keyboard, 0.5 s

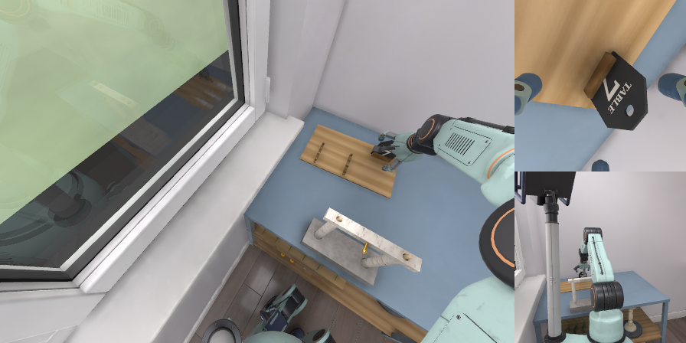R 481 545 390, 24 87 42, 43 -49 76, 106, tips 0 -61 147, 53 30 147, -53 31 147. Base. Head 54 60. Camera 656, 0 87 50, 100 0 0

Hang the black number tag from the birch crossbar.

> d1 f4 w2
